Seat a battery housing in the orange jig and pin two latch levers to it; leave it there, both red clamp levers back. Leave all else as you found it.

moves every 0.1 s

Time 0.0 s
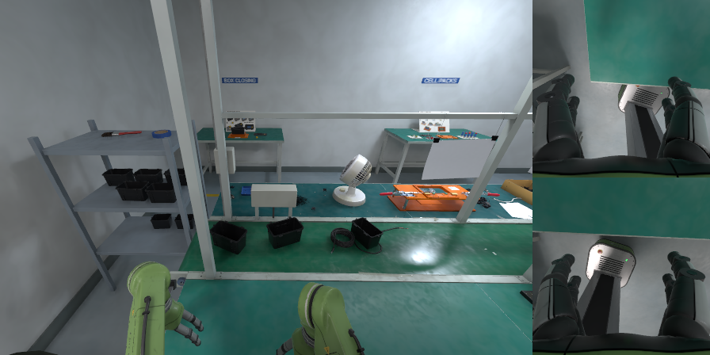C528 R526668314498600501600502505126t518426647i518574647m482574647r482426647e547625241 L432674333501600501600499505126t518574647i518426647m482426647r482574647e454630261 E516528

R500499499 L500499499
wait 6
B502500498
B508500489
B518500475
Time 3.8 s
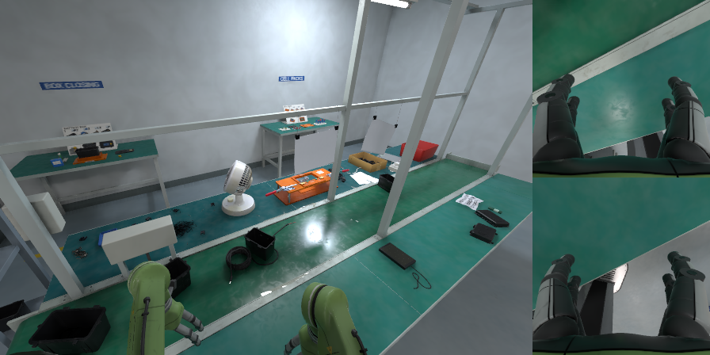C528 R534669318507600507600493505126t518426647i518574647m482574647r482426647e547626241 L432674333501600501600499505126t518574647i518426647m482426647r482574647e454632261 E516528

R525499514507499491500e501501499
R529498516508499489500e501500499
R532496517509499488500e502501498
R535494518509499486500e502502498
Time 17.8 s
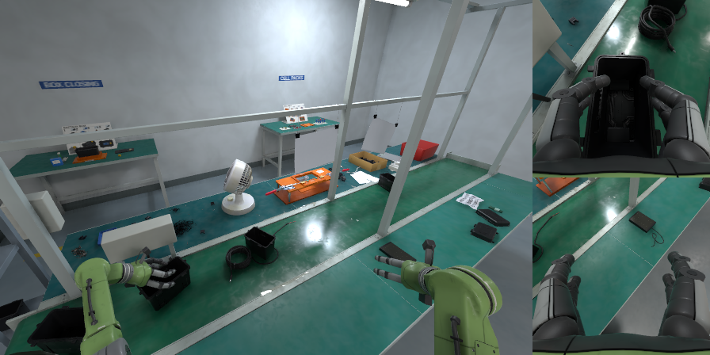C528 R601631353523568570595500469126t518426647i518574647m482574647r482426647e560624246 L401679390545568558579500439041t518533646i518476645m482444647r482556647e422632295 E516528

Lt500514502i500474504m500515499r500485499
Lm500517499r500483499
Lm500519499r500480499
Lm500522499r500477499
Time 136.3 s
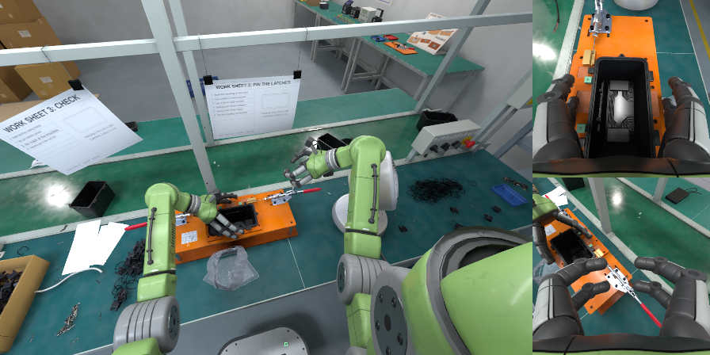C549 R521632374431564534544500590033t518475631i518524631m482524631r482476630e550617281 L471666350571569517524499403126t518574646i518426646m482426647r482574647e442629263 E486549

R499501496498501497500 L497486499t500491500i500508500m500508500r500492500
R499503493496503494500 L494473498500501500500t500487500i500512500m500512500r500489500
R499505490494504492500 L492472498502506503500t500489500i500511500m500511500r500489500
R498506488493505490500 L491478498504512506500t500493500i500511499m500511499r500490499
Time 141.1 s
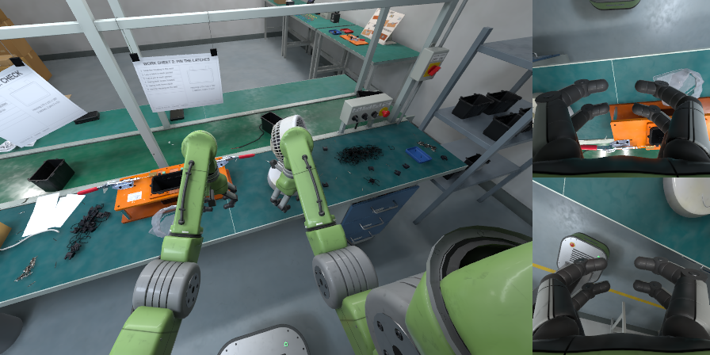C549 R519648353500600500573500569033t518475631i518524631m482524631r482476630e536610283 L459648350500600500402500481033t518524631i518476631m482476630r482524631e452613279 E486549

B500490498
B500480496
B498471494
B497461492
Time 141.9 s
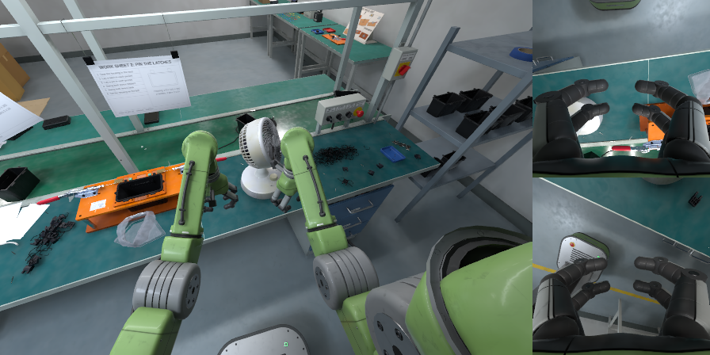C549 R520648353500600500573500569033t518475631i518524631m482524631r482476630e541610282 L460649350500600500402500481033t518524631i518476631m482476630r482524631e457613278 E486549

B496440487
B495439488
B495440488
B496443488
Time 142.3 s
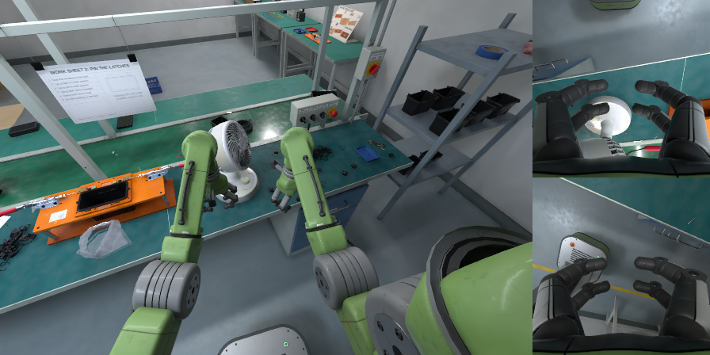C549 R519649352500600500573500569033t518475631i518524631m482524631r482476630e538610281 L460649349500600500402500481033t518524631i518476631m482476630r482524631e453613277 E486549

B497449489
B497455491
B497462492
B498470494
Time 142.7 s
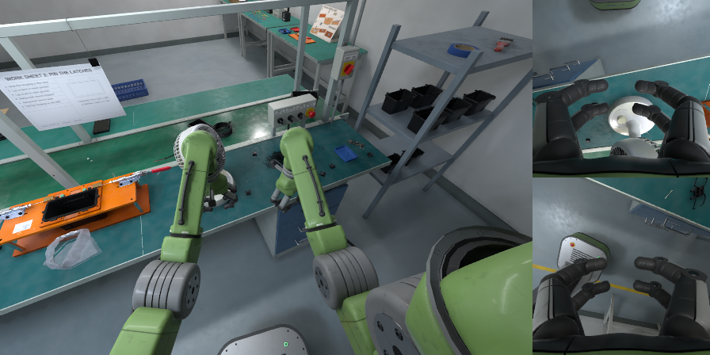C549 R519649352500600500573500569033t518475631i518524631m482524631r482476630e536610281 L459649349500600500402500481033t518524631i518476631m482476630r482524631e452613277 E486549

B499480496
B499489498
B501495498
B505493497
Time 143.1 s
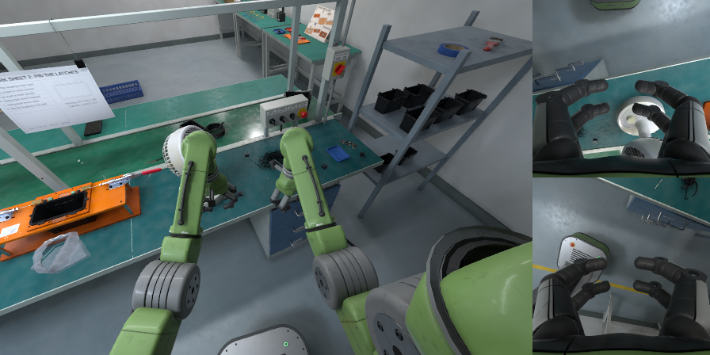C549 R519649353500600500573500569033t518475631i518524631m482524631r482476630e537610282 L459649350500600500402500481033t518524631i518476631m482476630r482524631e452613277 E486549

B512486495
B518477493
B523468490
B528461487
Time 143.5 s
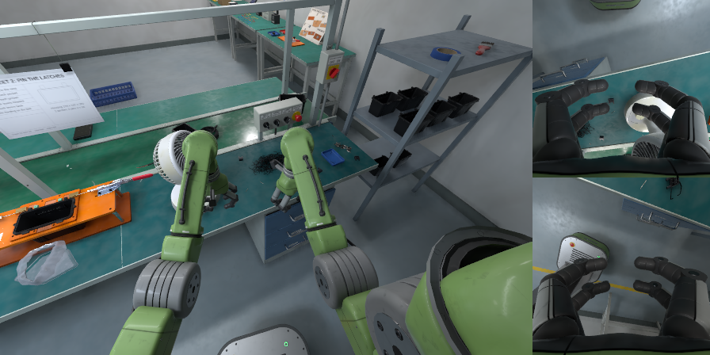C549 R520648353501600500573499569033t518475631i518524631m482524631r482476630e539610283 L461649350501600500402501481033t518524631i518476631m482476630r482524631e455613279 E486549

B532456485
B535452484
B537449483
B539446481
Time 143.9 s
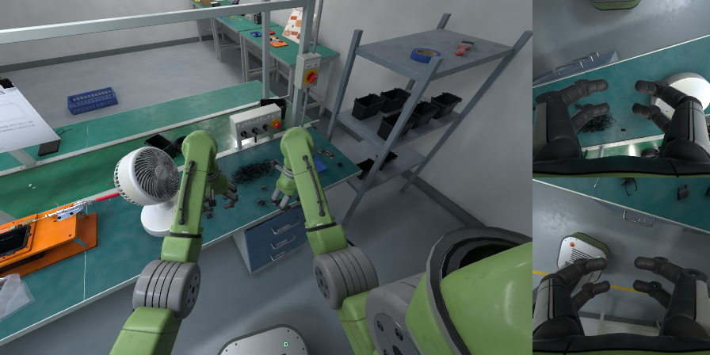C549 R520648353500600500573500569033t518475631i518524631m482524631r482476630e538610282 L460649350500600500402500481033t518524631i518476631m482476630r482524631e454613278 E486549

B540445481
B540446482
B539447482
B537449482
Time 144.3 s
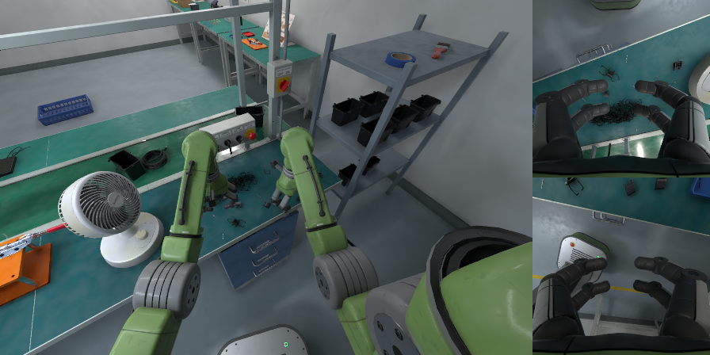C549 R519649352500600500573500569033t518475631i518524631m482524631r482476630e537610281 L460649349500600500402500481033t518524631i518476631m482476630r482524631e453613277 E486549

B534454484
B530459486
B526465488
B521472491
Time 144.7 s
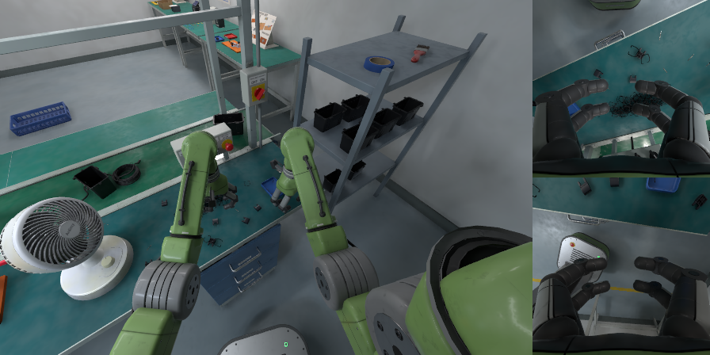C549 R519649352500600500573500569033t518475631i518524631m482524631r482476630e537610280 L460649349500600500402500481033t518524631i518476631m482476630r482524631e452613276 E486549

B515480493
B509487496
hold
hold
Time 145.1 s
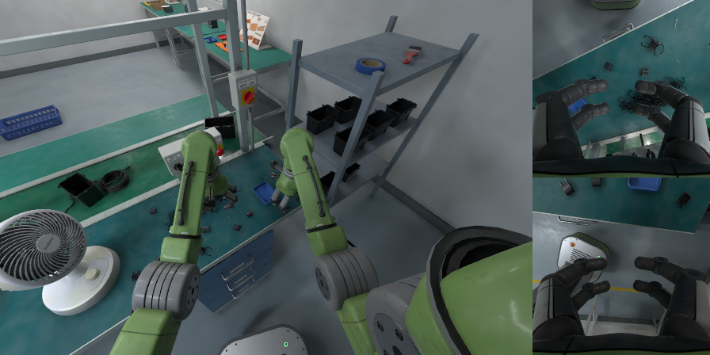C549 R519649352500600500573500569033t518475631i518524631m482524631r482476630e537610280 L459649349500600500402500481033t518524631i518476631m482476630r482524631e452613276 E486549

R497500498 L497500498 B500500500
R490510503 L492510504
R482521510 L486521511e495507506
R473530515 L480530516
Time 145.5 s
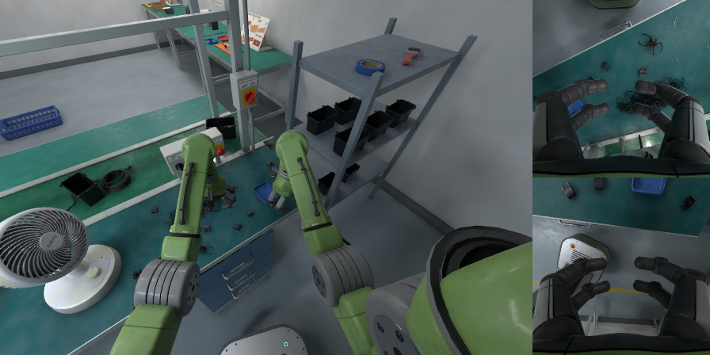C549 R516653355501600500573500569033t518475631i518524631m482524631r482476630e536613285 L457653352500600500402500481033t518524631i518476631m482476630r482524631e452614279 E486549

R468533515 L475535518501499500500
R466534514501499500500 L473536517
R465535512 L473536515
R468537512 L475537514
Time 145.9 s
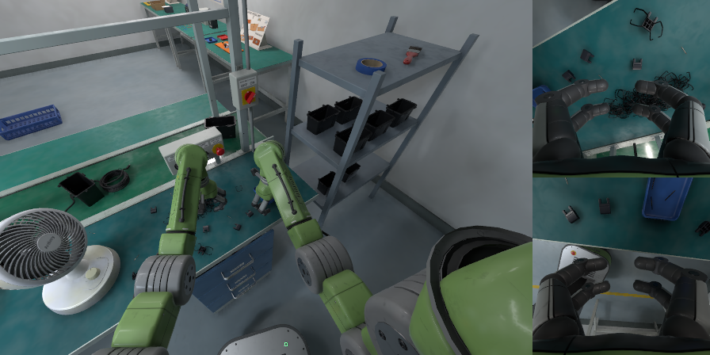C549 R502668361501600499572500569033t518475631i518524631m482524631r482476630e530618291 L446668359501600499402501480033t518524631i518476631m482476630r482524631e448620283 E486549

R472538511 L479538513501499501500
R482536507 L487535509
R491530503 L493528504
R497517500 L498515500
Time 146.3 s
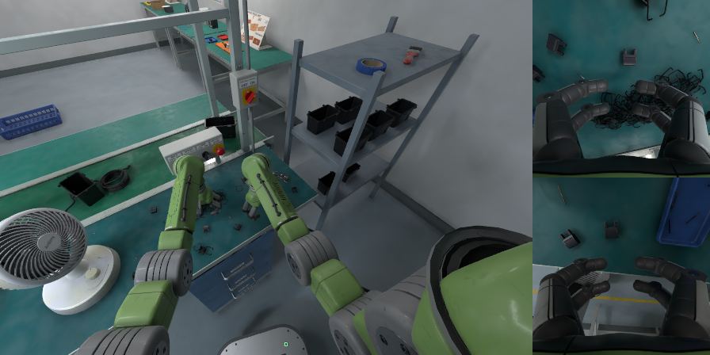C549 R493683364501600499572500569033t518475631i518524631m482524631r482476630e526622295 L440684363500600499402500480033t518524631i518476631m482476630r482524631e445623286 E486549

L500504498
R500499498501499501500
R500499499
hold
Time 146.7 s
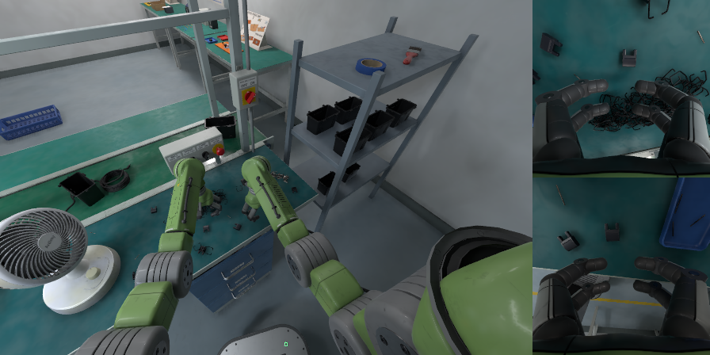C549 R493685365500600500571500570033t518475631i518524631m482524631r482476630e526623295 L440685364500600500402500480033t518524631i518476631m482476630r482524631e445623286 E486549

hold
hold
hold
L501499499
hold
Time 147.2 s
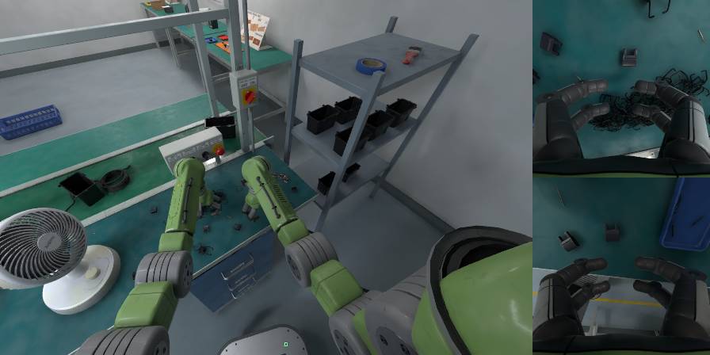C549 R493685365500600500572500570033t518475631i518524631m482524631r482476630e526623295 L440685364500600500402500480033t518524631i518476631m482476630r482524631e445623286 E486549

hold
hold
R491510501500499500500 L497509491
R482520503500498500500 L493519483500499500500
R483521504500497500500 L493523484
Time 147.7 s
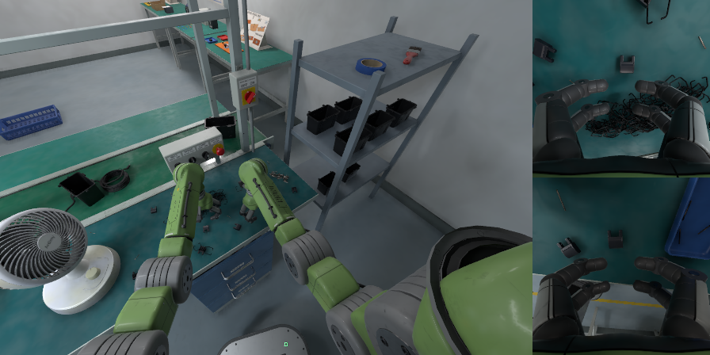C549 R489689366500600500571500571033t518475631i518524631m482524631r482476630e523623297 L438689360500600500402500479033t518524631i518476631m482476630r482524631e445626283 E486549

R489518502 L495520490
R495515500 L498514495
R499511499 L500509498
L501505499
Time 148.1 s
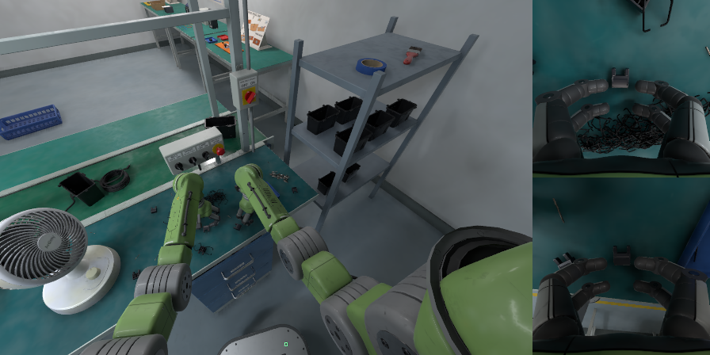C549 R486696366501600499569500572033t518475631i518524631m482524631r482476630e522624299 L437696358500600500402500479033t518524631i518476631m482476630r482524631e445629281 E486549

R501501499 L501501499501500500500
hold
hold
Rt500503500i500497500m500497500r500502500 Lt500497500i500503500m500503500r500497500
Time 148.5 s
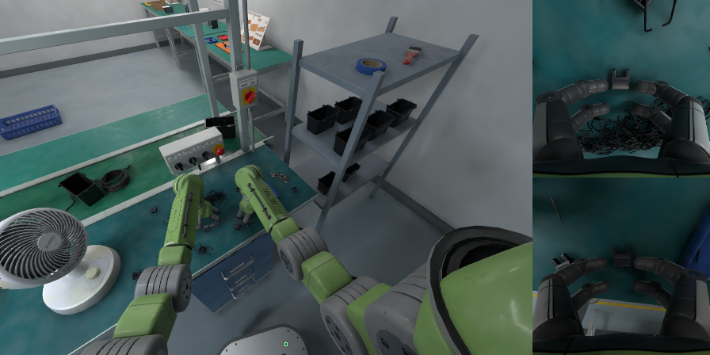C549 R486697366500600500569500572033t518475631i518524631m482524631r482476630e522624299 L437697358500600500402500479033t518524631i518476631m482476630r482524631e445629281 E486549

Rt500509500i500491500m500491500r500508500 Lt500495500i500509500m500508500r500495500
Rt500501499i500498499m500498499r500501499 Lt500495500i500505500m500505500r500495500
Rt500502499i500496498m500496498r500504499 Li500505500m500505500r500495500
Rt500501500i500496500m500496500r500504500 Lt500498500i500504500m500505500r500495500
